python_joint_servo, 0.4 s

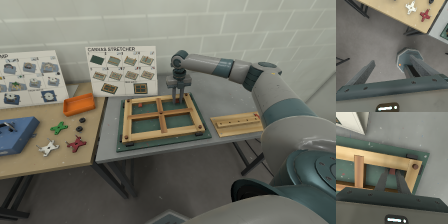R joints 78 48 -82 87 82 -89 52, 662 -345 22, 0 0 -100, -23 -97 0, 29. L joints 119 83 -80 130 -60 115 -109, 340 433 302, 0 -1 -100, 28 -96 0, 128. Torso joints 697. Base. Head -25 46. Camera 128 -33 565, 63 -29 -72, -42 -91 0
right.servo_j([1.361, 0.831, -1.428, 1.523, 1.433, -1.546, 0.916])
right.gripper.move(0.029)
left.servo_j([2.078, 1.443, -1.403, 2.274, -1.046, 2.015, -1.898])
left.gripper.move(0.128)
torso.move(0.697)
base.move(0.000, 0.000, 0.000)
head.move(-0.435, 0.801)

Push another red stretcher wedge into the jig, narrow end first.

right.servo_j([1.404, 0.865, -1.403, 1.561, 1.465, -1.604, 0.917])
left.servo_j([2.079, 1.442, -1.402, 2.275, -1.045, 2.016, -1.897])
